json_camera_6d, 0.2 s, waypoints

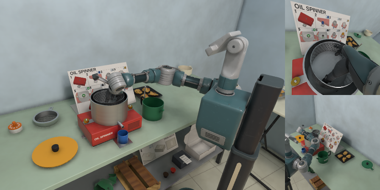R -188 37 1048, -36 78 50, 11 -50 86, 96, tips 17 -14 123, 29 128 112, 4 99 125, -17 124 115, -28 70 109. Base. Camera 1488, 6 -88 -46
{"arm": {"position": [-0.188, 0.037, 1.048], "rotation": [-0.925, -0.368, -0.091, 0.114, -0.500, 0.859], "gripper": 0.096, "thumb": [0.017, -0.014, 0.123], "index": [0.029, 0.128, 0.112], "middle": [0.004, 0.099, 0.125], "ring": [-0.017, 0.124, 0.115], "little": [-0.028, 0.070, 0.109]}, "base": [0.000, 0.000, 0.000]}

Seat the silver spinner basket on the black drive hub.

{"arm": {"position": [-0.189, 0.035, 1.047], "rotation": [-0.926, -0.368, -0.091, 0.113, -0.496, 0.861], "gripper": 0.096, "thumb": [0.013, -0.033, 0.112], "index": [0.019, 0.125, 0.114], "middle": [0.004, 0.099, 0.125], "ring": [-0.011, 0.126, 0.113], "little": [-0.028, 0.070, 0.109]}, "base": [0.000, 0.000, -0.001]}
